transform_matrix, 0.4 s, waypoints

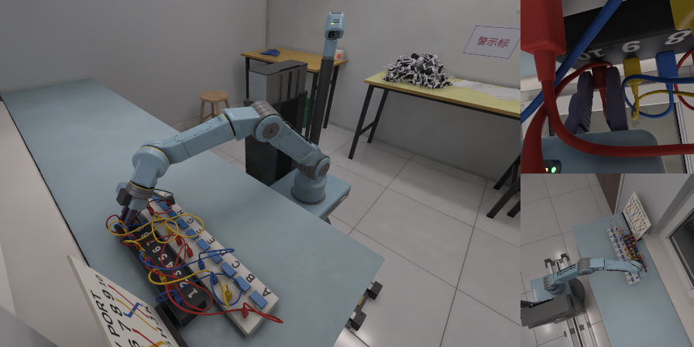R -78 -720 55, 0 -62 -79, 100 0 -1, 15. Base. Camera 478 -781 555, -55 58 -60, 72 70 2
matrix: -0.004 1.000 -0.003 -0.078 0.788 0.001 -0.615 -0.720 -0.615 -0.005 -0.788 0.055; gripper: 0.015
base: 0.000 0.000 0.000

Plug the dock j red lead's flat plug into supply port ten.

matrix: -0.003 1.000 -0.003 -0.078 0.791 0.000 -0.612 -0.719 -0.612 -0.004 -0.791 0.057; gripper: 0.030
